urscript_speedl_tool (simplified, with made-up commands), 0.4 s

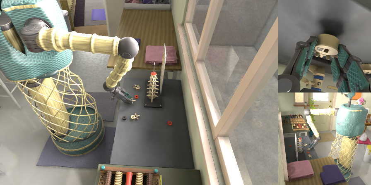R -82 1126 997, 64 77 7, -11 0 99, 40. Base. Camera 1171, 0 72 69, 100 0 0

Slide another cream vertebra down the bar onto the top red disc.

speedl(in_tool([-0.187, -0.076, -0.053, 0.22, 0.00, 0.27]), a=5)
rq_move(175)
set_base([0.000, 0.000, 0.000])
